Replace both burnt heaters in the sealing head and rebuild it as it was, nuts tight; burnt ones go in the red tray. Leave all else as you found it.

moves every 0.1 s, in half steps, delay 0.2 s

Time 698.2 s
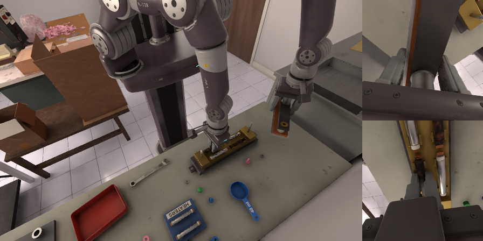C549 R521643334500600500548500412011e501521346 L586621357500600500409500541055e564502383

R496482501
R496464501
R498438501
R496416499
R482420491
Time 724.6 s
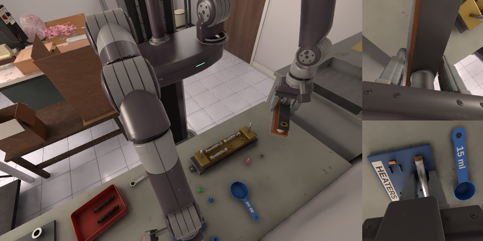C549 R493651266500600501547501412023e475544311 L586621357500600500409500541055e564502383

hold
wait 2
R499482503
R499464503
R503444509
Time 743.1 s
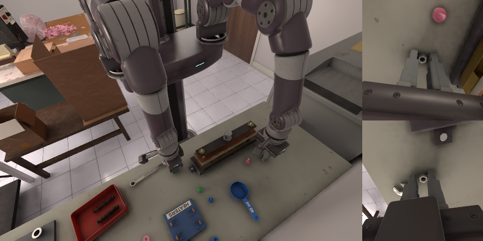C549 R480653318500600500548500412020e476527326 L568654327501600500452500588019e555535359

R501498502500500500480 L501498502500500500480
hold
hold
R498500501
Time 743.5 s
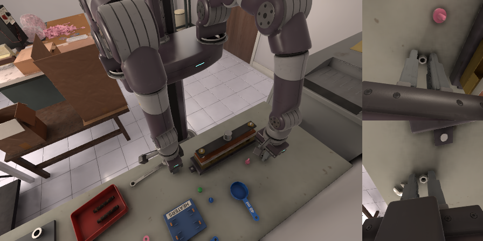C549 R480653318500600500548500412020e476527326 L568654327501600500452501588015e555535359

hold
hold
R499486503 L498488501
R498468501e492474513 L498474501
R500442500e482450532 L499454503
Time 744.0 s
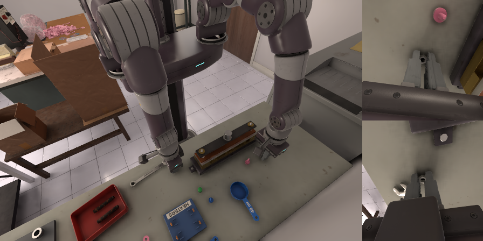C549 R480653318500600500548500412012e476527326 L568654327501600500452500588012e555536359

R501418502e479430535 L499434504e498476507
R501400502 L501414502
R501396502 L499404503
R507416502501488502500 L498412505500496500500
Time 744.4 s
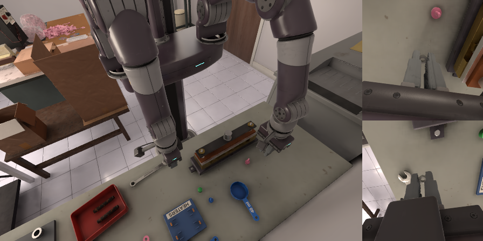C549 R480641318500600500548500412012e473517332 L568645327501600500452500588012e554528361

R516444503501472502500 L496428508500490500500
R531470504502448499500 L495452515503476501500
R545488507502426499500 L488474526503458501500
R554498508500412500500e515502505 L480490539500440500500e493472511
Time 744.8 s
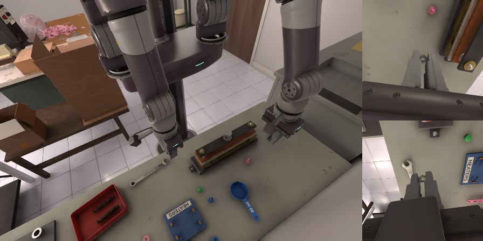C549 R483622318500600500561500421012e470502340 L568625328501600499447502585012e552513367

R557500512499404498500 L476498551500426500500
R560500513499400498500 L473500556500416500500
R560500513499398498500 L471500557500414500500
R555500510499406498500 L473500550500424500500
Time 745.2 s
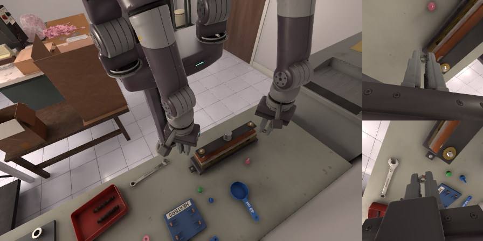C549 R495622320499600500597501478012e476502343 L563623338501600500413500550012e550506371

R546500509502420499500 L479500542502438499500
R534500507502444499500 L485498529502458499500
R520500503499466498500 L491498516500474500500
R507500502499484498500 L494500508500488500500
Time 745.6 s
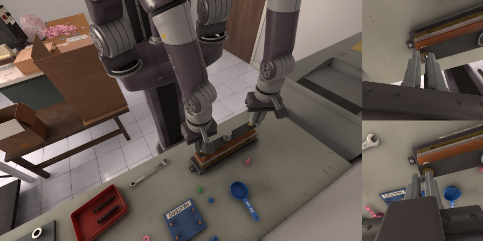C549 R506622322499600500590501543012e482504345 L559623348501600500400501498012e548503375

hold
hold
hold
hold
R499504503e497508503 L498504501e498508505
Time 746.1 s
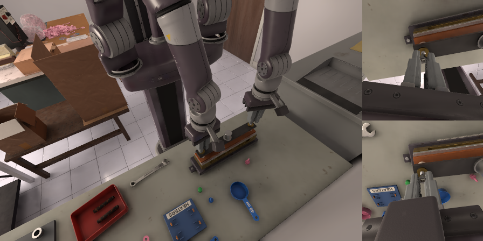C549 R508623322500600500585500552012e484505345 L558623349501600501400501490012e547502375

R498510501 L498510501
R498510501 L498510501
R498508501 L498508501
R499510503 L498508501
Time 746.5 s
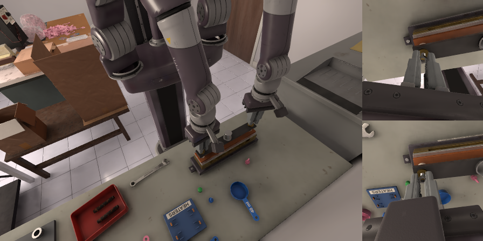C549 R508624322500600500585500552012e484507345 L558625349501600500400501490012e547504376

R499506503 L498506501
R499502503
L499500503
hold
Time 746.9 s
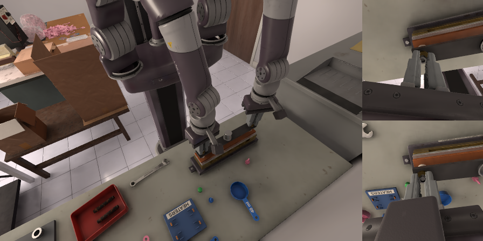C549 R508626322500600500585500552012e484508345 L557627348501600501400501490012e547505375

hold
R499500503500548500500 L499498503500548500500
R501500502500598500500 L498498501500598500500
R501500502500614500500 L498498501500614500500
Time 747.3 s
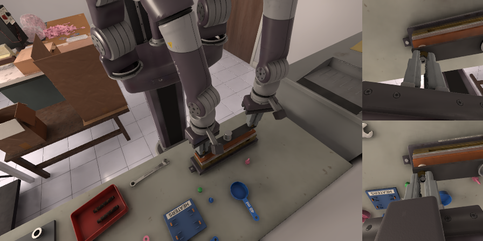C549 R508626322500600500588500547012e484508345 L557627349501600500400501496012e547506374

R501500502500616500500 L498498501501616502500
R501500502500616500500 L498498501501614502500
R500500500500616500500 L500498500501614502500
R500500500500616500500 L500498500501614502500
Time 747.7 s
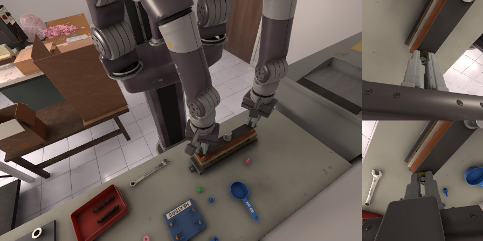C549 R508626322500600500593500464012e484508344 L557627349501600500433501574012e547506374

R500500500498616501500 L500498500498614501500
R500500500498616501500 L500498500498616501500
R500500500500616500500 L500498500500616500500
R500500500499616498500 L500498500500616500500
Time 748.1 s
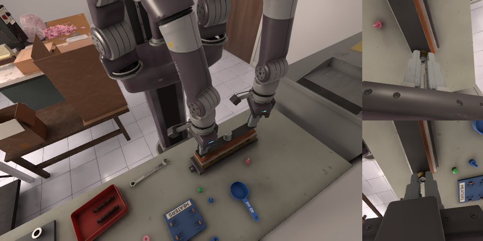C549 R508626322499600500530500405012e485508344 L557627349500600499514501599012e548505374

R500500500499614498500 L499498498500616500500
R500500500500614500500 L499500498500614500500
R500500500500614500500 L499500498500614500500
R498500501499616498500 L497500499500614500500
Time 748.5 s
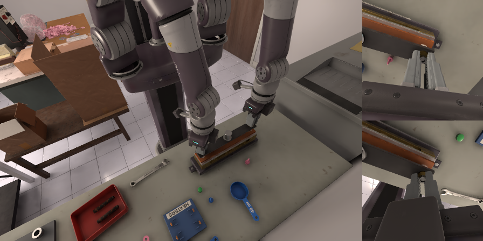C549 R508626322500600500446500416012e485508344 L557627349500600500586500552012e548505374

R498500501499616498500 L497500499501614502500
R498500501500614500500 L497500499501616502500
R498500501500616500500 L497500499499616503500
R498500501500616500500 L497500499498616501500
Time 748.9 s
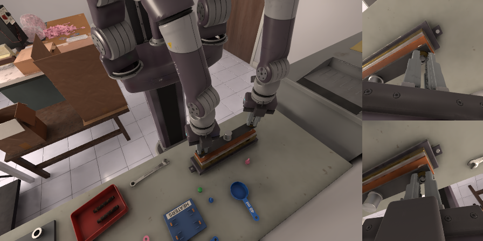C549 R508626322500600500401500489012e485508344 L558627349499600501594501467012e548506374

R498500501500616500500 L497500499498616501500
R498500501498614501500 L497500499501614502500
R498500501498616501500 L496500499501616502500
R498500501500614500500 L496498501498614501500
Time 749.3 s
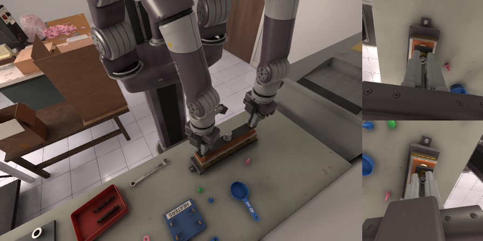C549 R508626322500600500429500570012e485508344 L558627349499600501534501406012e548506374

R498500501499614498500 L496498501498614501500
R498500501499614498500 L496500501501616502500
R498500501500606500500 L496500501501606502500
R498500501500568500500 L496498501500566500500
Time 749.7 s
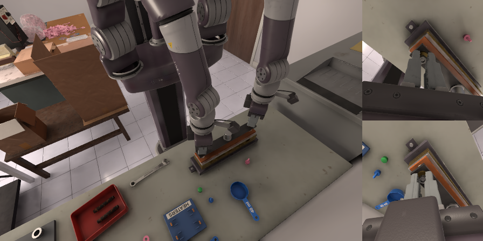C549 R508626322500600500509500600012e485508344 L558627349500600501449501414012e548506374

L498498501500524500500
hold
R499500503500500500500
hold
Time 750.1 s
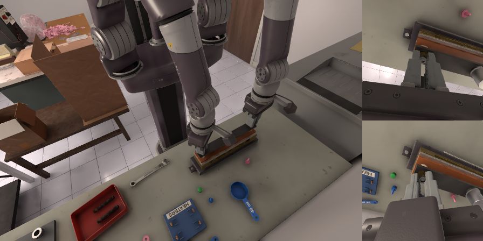C549 R508626322500600500548500588012e485508344 L558627349501600501419501442012e548506374

hold
R498500501500500500512 L498498501500500500512
hold
L497500503
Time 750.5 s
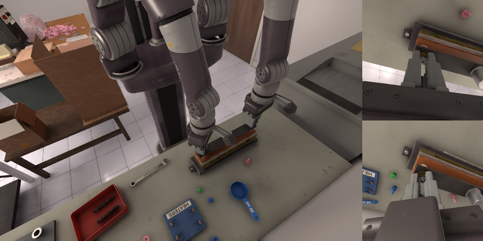C549 R508626322500600500548500588012e485508344 L558627349501600501419501442012e548506374

hold
R499498503500492500500 L499498503500492500500
R501498502500450500500 L499498503500452500500
R500498500500408500500 L498498501500408500500
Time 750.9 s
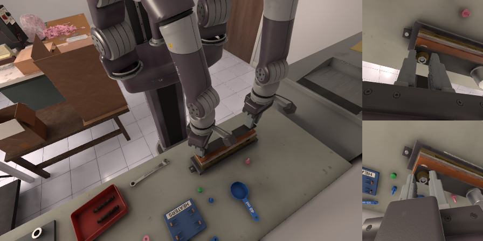C549 R508626322500600500547500588024e485508344 L557627349501600501419501441024e548506374

R498498501500390500500 L498498501499388498500
R498498501500388500500 L498498501499388498500
R499498503500386500500e495504504 L499498503500386500500e499500498
R499500503500386500500 L499498503500386500500
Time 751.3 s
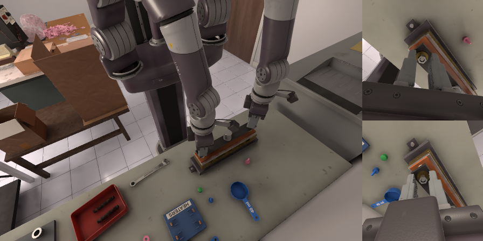C549 R508626322500600500481500598024e485508344 L557627349500600501474501403024e548506374

R499498503500386500500 L498498501499386498500
R500498500500386500500 L500498500499386498500
R498500501502388499500 L499500503500388500500
R498498501502388499500 L498498501500388500500
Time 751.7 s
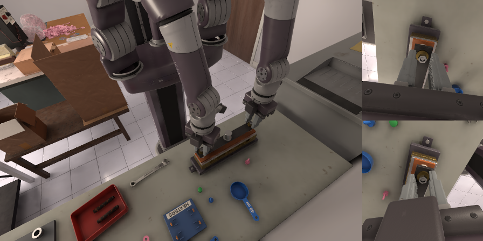C549 R508626322500600500412500548024e485508345 L557627349500600500558500419024e548506374

R499498503500386500500 L498498501500386500500
R499498503500386500500 L498498501500388500500
R499498503500386500500 L499498503500388500500
R498500501500388500500 L499498503501388497500
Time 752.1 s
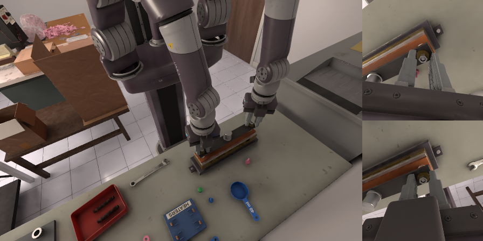C549 R508626322500600500407500464024e485508344 L557627348499600499600501492024e548505374

R498500501500388500500 L500500500501386497500
R498498501500386500500 L498500501500386500500
R499498503500388500500 L499498503498388501500
R499498503500388500500 L499498503499386498500
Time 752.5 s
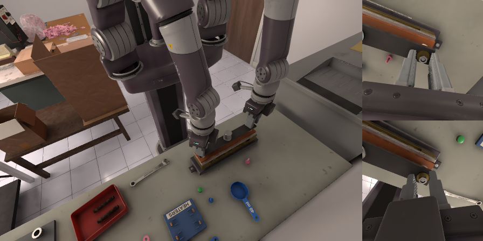C549 R508626322500600500468500405024e485508344 L557627348500600500570500571024e548505374

R498498501500388500500 L498498501499388498500
R498498501500386500500 L498498501499386498500
R498500501500386500500 L499498503500386500500
R499500503500386500500 L501498502500388500500
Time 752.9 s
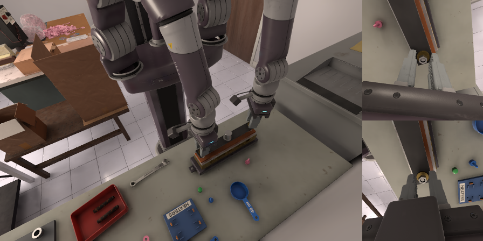C549 R508626322500600500552500414024e485508344 L557627348501600499491501600024e548505374

R501498502500386500500 L500498500499386498500
R500498500500394500500 L498498501499394498500
R498498501499434498500 L499498503500434500500
R499498503499476498476 L499498503500476500476
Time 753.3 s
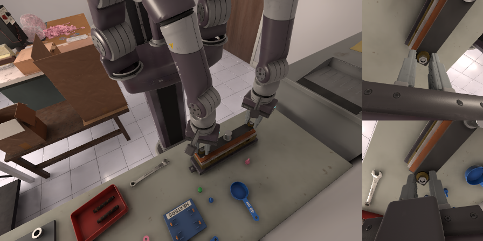C549 R508626322499600500599501483024e485508344 L557627348501600500419501558024e548506374

R499498503500498500500
hold
hold
R499498503500508500500 L498498501500508500500
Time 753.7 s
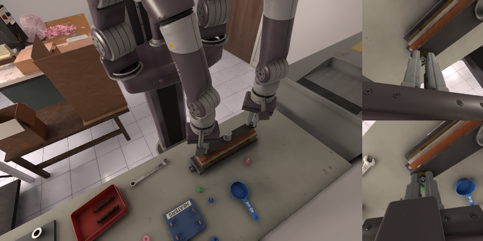C549 R508626322500600500600500503012e485508344 L557627349501600500409500541012e548506374

R499498503500548500500 L498500501500548500500
R499498503500592500500 L498500501498592501500
R499498503500610500500 L498500501498612501500
R501498502500614500500 L498500501500614500500
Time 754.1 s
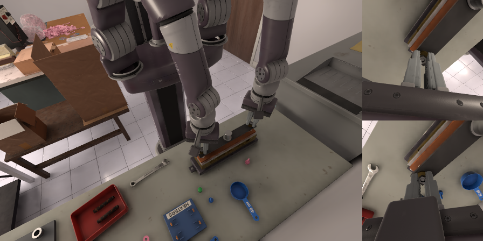C549 R508626322500600500599500487012e485508344 L557627349501600500416500555012e547506374

R501498502500616500500 L500500500501612502500
R501498502500616500500 L500500500501614502500
R501498502500614500500 L500500500500614500500
R500498500500614500500 L500500500498614501500
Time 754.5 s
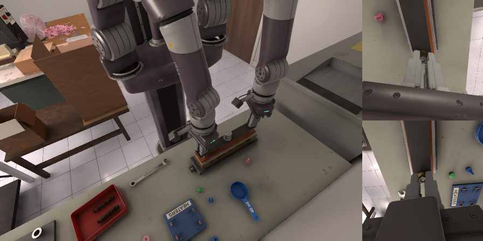C549 R508626322500600500545500411012e485508344 L557627349500600500498500600012e548505374

R500498500500614500500 L499500498498612501500
R500498500499614498500 L497500499500612500500
R500498500499614498500 L497500499500614500500
R500498500500612500500 L497500499500612500500
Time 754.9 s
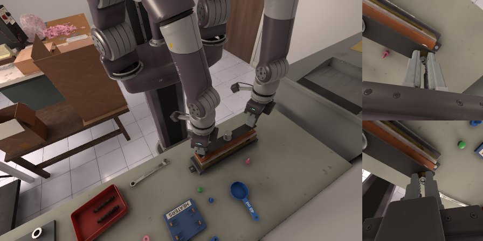C549 R508626322500600500471500404012e485508344 L557627349500600499568501574012e548505374

R500498500500612500500 L497500499500612500500
R500498500499614498500 L497500499501614502500
R500498500497614499500e496504506 L497500499501614502500e501502496
R500498500500614500500 L497500499499614503500
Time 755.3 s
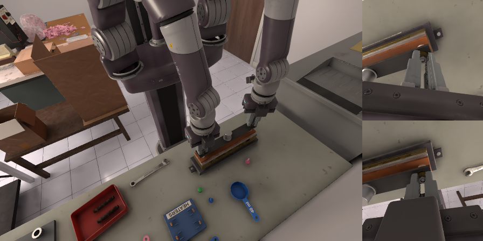C549 R508626322500600500404500470012e485508344 L558627349500600500599500485012e548506374

R500498500500614500500 L497500499499614503500
R500500500500616500500 L497500499498614501500
R500500500497614499500 L498500501498614501500
R498500501497612499500 L498500501500612500500
